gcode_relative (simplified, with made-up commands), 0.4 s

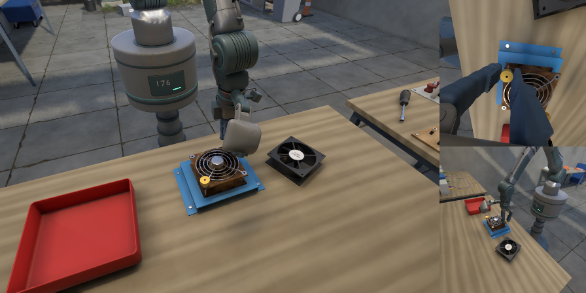R 617 61 81, 0 -1 -100, 98 -20 0, 22. Camera 1027 -148 503, -67 30 -68, 40 92 1

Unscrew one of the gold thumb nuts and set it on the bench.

G91 G1 X-2.6 Y9.5 Z0.2 A0.1 B0.2 C51.3 S0.2
